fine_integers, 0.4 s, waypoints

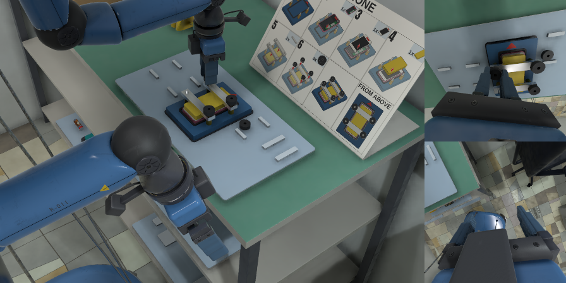R 368 -150 1025, 36 9 -93, 28 -96 2, 94. L 424 370 903, 0 0 -100, 19 -98 0, 24. Base. Camera 324 -647 1723, 8 69 -72, 100 -10 1
36784,-14991,102493,-30190,-4298,-5896,9400,42361,37027,90330,-31250,-3060,12,2433,0,0,0

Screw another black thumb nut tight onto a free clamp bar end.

36882,-14923,102491,-30199,-4301,-5878,9400,42517,37124,90578,-31255,-3060,11,1849,8,23,0
